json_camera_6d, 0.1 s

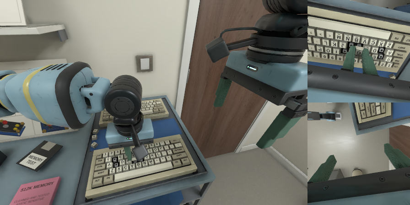R 175 32 253, 0 83 56, -22 -55 80, 110. L -59 158 369, 0 82 57, -98 10 -14, 17. Camera 401, 0 -82 -57
{"right": {"position": [0.175, 0.032, 0.253], "rotation": [-0.975, 0.125, -0.185, -0.224, -0.551, 0.804], "gripper": 0.110}, "left": {"position": [-0.059, 0.158, 0.369], "rotation": [0.173, 0.563, -0.808, -0.985, 0.097, -0.143], "gripper": 0.017}}

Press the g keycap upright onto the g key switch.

{"right": {"position": [0.175, 0.032, 0.253], "rotation": [-0.975, 0.126, -0.185, -0.224, -0.551, 0.804], "gripper": 0.110}, "left": {"position": [-0.059, 0.161, 0.369], "rotation": [0.224, 0.557, -0.799, -0.975, 0.126, -0.186], "gripper": 0.010}}
